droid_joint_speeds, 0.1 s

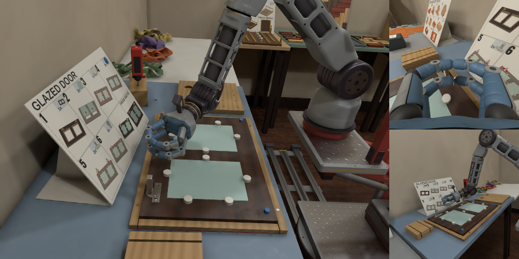R joints -11 42 122 128 64 -76, 877 291 925, 51 82 -26, 85 -53 -1, 0, tips 18 -8 130, 18 5 130, -18 10 131, -18 -10 131. Torso joints 367. Base. Camera 800 875 1356, -3 -85 -53, -100 0 5

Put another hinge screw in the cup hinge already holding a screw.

[-0.17, 0.47, -0.34, -0.07, 0.47, -0.12, 1.00, 0.000, 0.000, 0.000, 0.000, 0.000, 0.000, 0.000, 0.000, 0.000, 0.000, 0.000, 0.000, 0.000, 0.000, 0.000, 0.00]
